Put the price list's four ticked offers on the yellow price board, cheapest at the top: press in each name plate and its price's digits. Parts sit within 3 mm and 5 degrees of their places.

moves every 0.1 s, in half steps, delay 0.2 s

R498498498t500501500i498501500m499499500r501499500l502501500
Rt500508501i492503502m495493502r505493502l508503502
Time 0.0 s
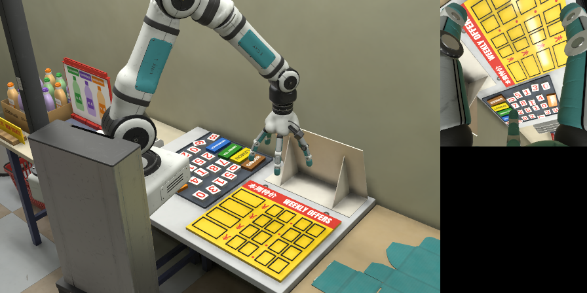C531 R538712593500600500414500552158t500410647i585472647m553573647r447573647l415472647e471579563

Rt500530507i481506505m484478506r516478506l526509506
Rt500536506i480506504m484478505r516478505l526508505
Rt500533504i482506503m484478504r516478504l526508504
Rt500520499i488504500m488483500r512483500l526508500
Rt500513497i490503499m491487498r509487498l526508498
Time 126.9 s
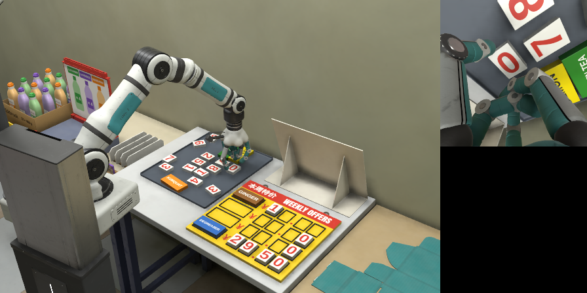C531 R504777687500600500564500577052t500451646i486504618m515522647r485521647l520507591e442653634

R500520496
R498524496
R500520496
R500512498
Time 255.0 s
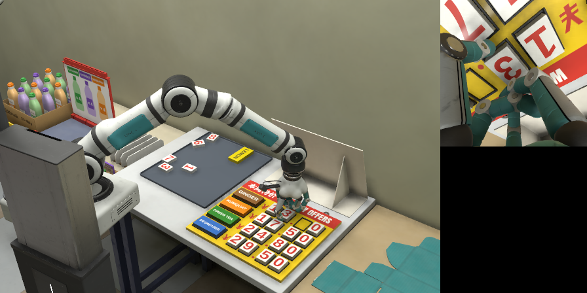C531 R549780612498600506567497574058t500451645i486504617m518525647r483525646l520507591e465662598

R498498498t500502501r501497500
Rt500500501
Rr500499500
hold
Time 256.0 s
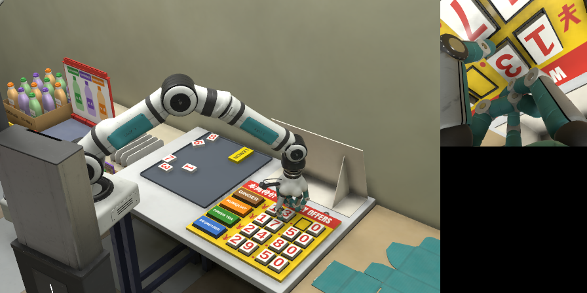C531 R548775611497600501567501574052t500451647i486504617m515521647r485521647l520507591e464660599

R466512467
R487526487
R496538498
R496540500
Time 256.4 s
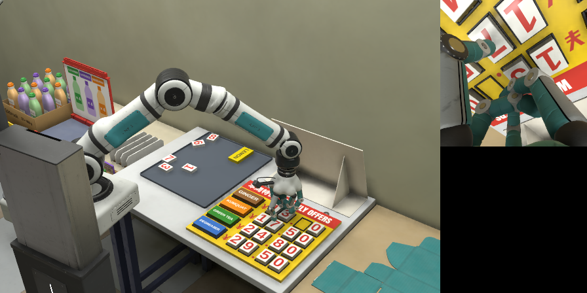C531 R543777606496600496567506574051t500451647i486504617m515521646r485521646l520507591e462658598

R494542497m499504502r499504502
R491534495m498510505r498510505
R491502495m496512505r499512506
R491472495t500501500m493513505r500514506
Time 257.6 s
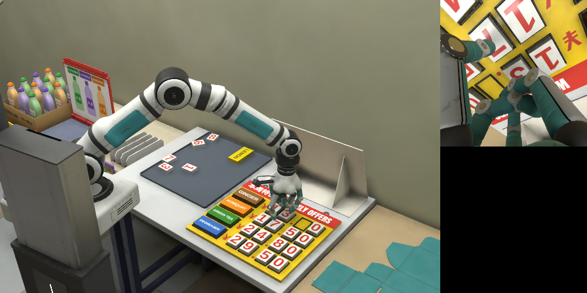C531 R542774608495600496565506576053t500451646i486504617m515522647r484522647l520507591e460655599

R443496586502462500500
R436496597502452502500
R432496602504444502500
R430498604504440502500
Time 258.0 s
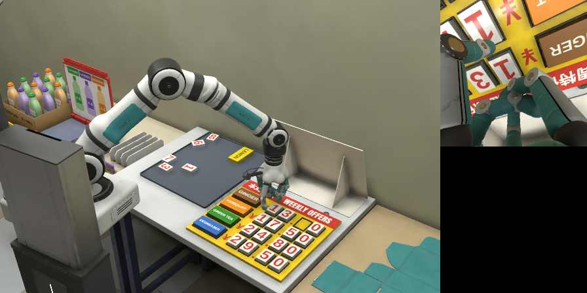C531 R529774629496600496537505593052t500451646i486504617m516521647r484522647l520507591e454650607

R430496604504436502500
R430498604504432502500
R432498602504430502500
R430498602504430502500
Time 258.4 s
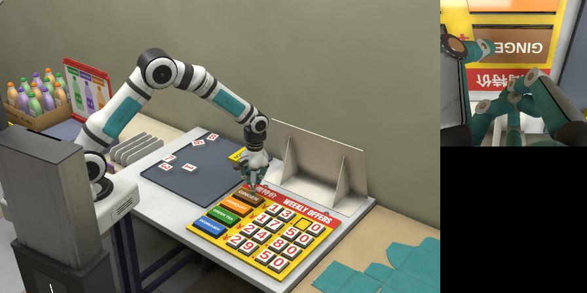C531 R516773649497600497495503600052t500451646i486504617m516521647r484522647l520507591e447647616

R432496604504428502500
R432498604504428502500
R432498604504428502500
R432498604504428500500
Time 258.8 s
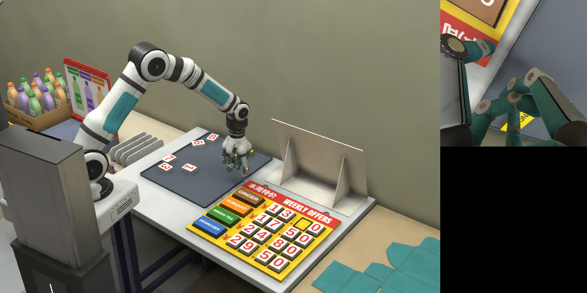C531 R500773674498600498440501580052t500451646i486504617m516521647r484522647l520507591e440646626

R432498604504428500500
R432498602504430500500
R432498602502432500500
R432496604502436500500
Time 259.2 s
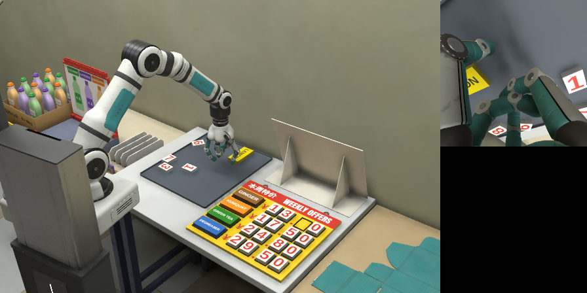C531 R488773694499600498410500544052t500451646i486504617m516521647r484522647l520507591e434648636

R432498602502440502500
R436498597504444502500
R439498593504450500500
R448500582502462500500
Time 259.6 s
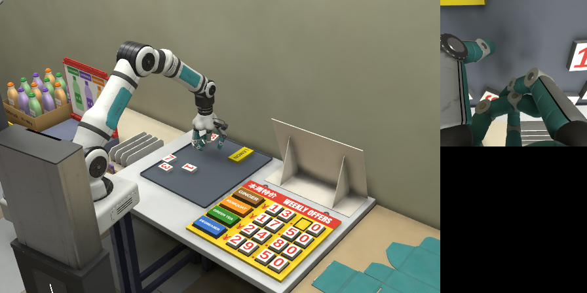C531 R474773716499600499400499499052t500451646i486504617m516521647r484522647l520507591e428653646

R457504567502470500500
R471514545502480500500
R481520526502488500500
R491514509
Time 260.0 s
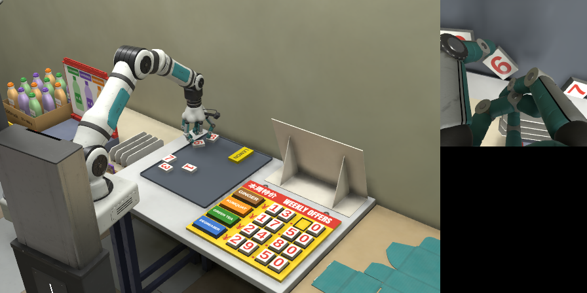C531 R465775732500600500403500476052t500451646i486504617m516521647r484522647l520507591e424659654

R498504500
R502498498
R502498498500500500500
R502498498
hold
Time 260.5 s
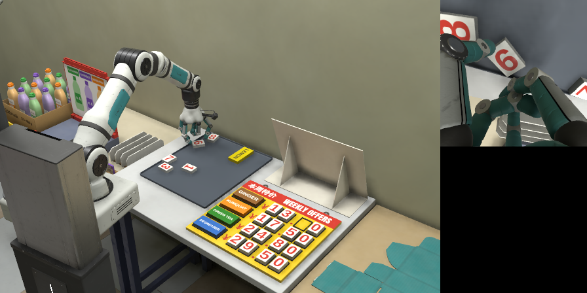C531 R463777733500600500404500473052t500451646i486504617m516521647r484522647l520507591e424661655

hold
hold
R502498496
R504498496
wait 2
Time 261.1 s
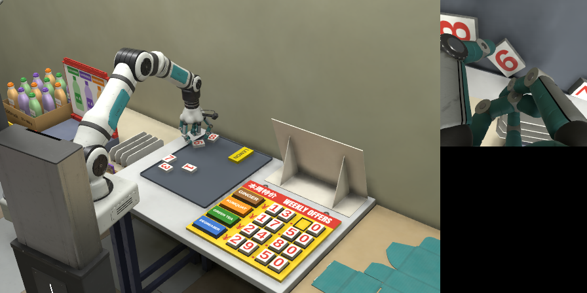C531 R464777733500600500404500473052t500451646i486504617m516521647r484522647l520507591e424661655

R500498496
hold
R502504498
R504514500500498500500
R504520502
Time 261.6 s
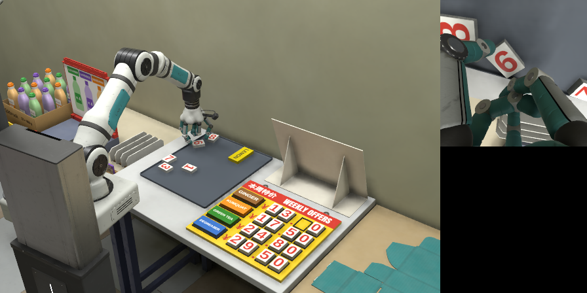C531 R464777733500600500404500473052t500451646i486504617m516521647r484522647l520507591e424661655

R502516500
R506508499
R516500502
R520500502
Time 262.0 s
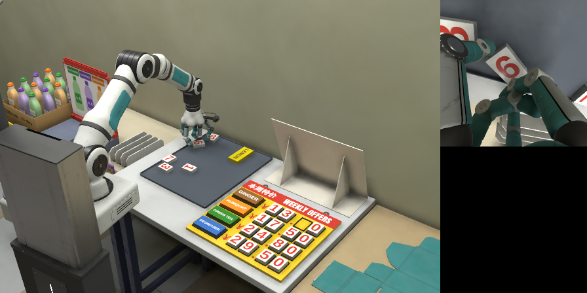C531 R465781734500600500404500473052t500451646i486504617m516521647r484522647l520507591e425664657

R512504501
R504504500
R504502500502500500500r500499500
Rr499498500
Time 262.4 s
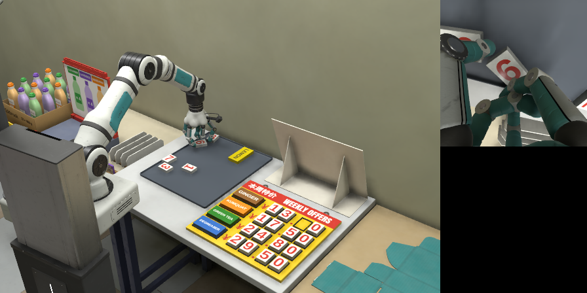C531 R467781734500600500404500472053t500451646i486504617m516522647r485522647l520507591e426665657

R500502496r500499500
R498502496
hold
hold
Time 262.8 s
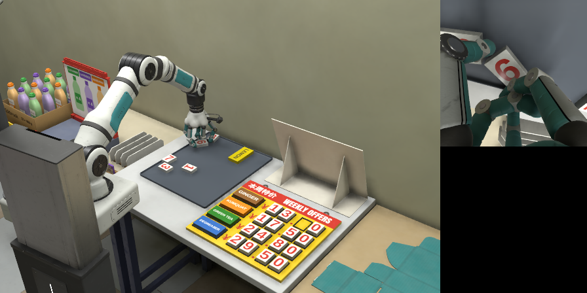C531 R467782734500600500404500472052t500451646i486504617m516522647r484521647l520507591e427666657

R500498498
hold
Rt500504500m496495500r504495500
hold
Rr503496500
hold
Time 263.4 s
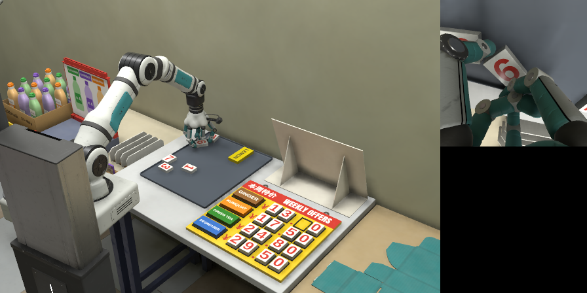C531 R467782734500600500404500472046t500453646i486504617m514519647r486518647l520507591e427666657

Rt500504500m498498499r502497499
Rt500506499m498497499r503496498
Rt500508498m497495498r504495498
Rt500509498r504494498
Rt500510497m497494498r504493497
Rt500511497m497493497
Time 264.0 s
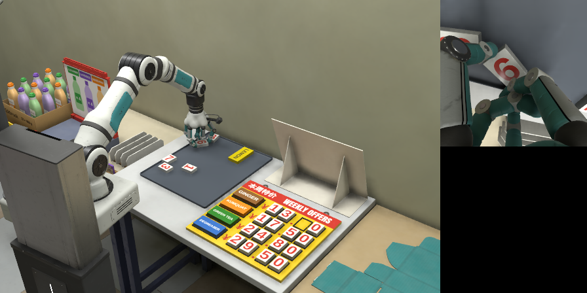C531 R467782734500600500404500472042t500455646i486504617m512517647r488517647l520507591e427666657

hold
hold
R503470492500504500500
R510446483500510500500
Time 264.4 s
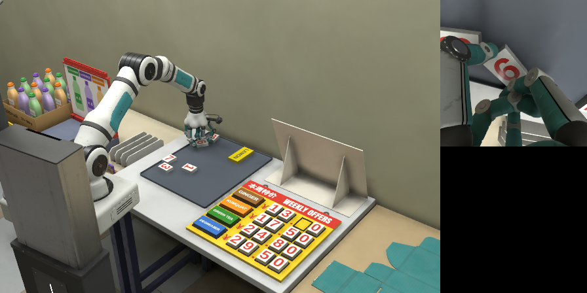C531 R467782734500600500404500473041t500456646i486504617m512517647r488517647l520507591e427666657

R533448454500520500500
R554470422500532502500
R568484404500542502500
R574494398500548500500
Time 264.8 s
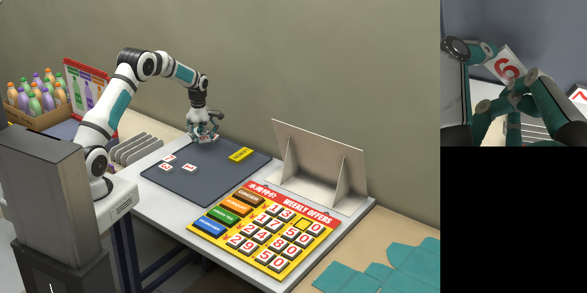C531 R474774725500600500401500487041t500456646i486504617m512517647r488517647l520507591e428658650

R575500394500552500500
R575500394500556500500
R575498394498560500500
R575498396498562500500
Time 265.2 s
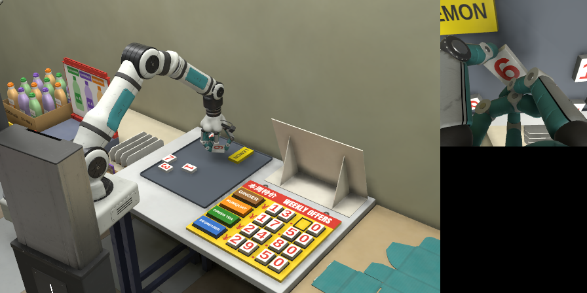C531 R491773700500600501405499531041t500456646i486504617m512517647r488517647l520507591e435651640

R573500396498564500500
R573498396500566498500
R575498396500566498500
R575498396500568500500
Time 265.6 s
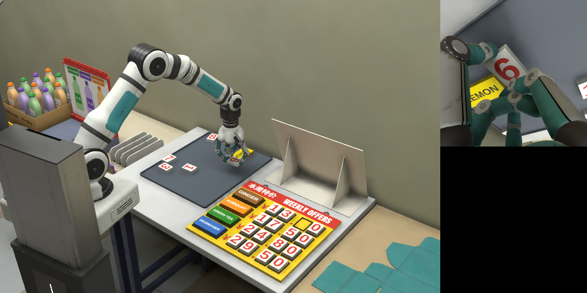C531 R505773681500600501426499567041t500456646i486504617m512517647r488517647l520507591e441649630

R573500394498568500500
R573500396498568500500
R573498396500566500500
R573498396500566498500
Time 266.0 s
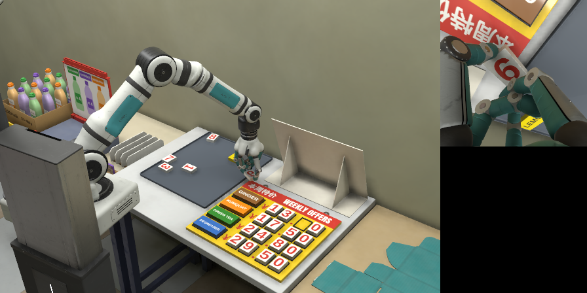C531 R521773658500600501468499595041t500456646i486504617m512517647r488517647l520507591e449650620

R573498396500564498500
R571500396500562500500
R573498396500560500500
R571500396498556500500
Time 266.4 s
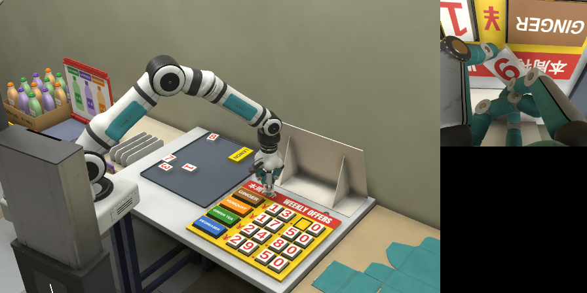C531 R537773636500600501515499599041t500456646i486504617m512517647r488517647l520507591e456654610

R570498400498550498500
R567498407500546498500
R558500418500538500500
R547504429500530500500
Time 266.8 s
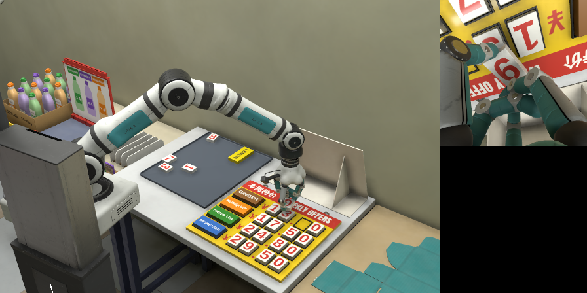C531 R552774614500600501552499586041t500456646i486504617m512517647r488517647l520507591e464661600

R535510448500520498500
R523514465500514498500
R510510483
hold
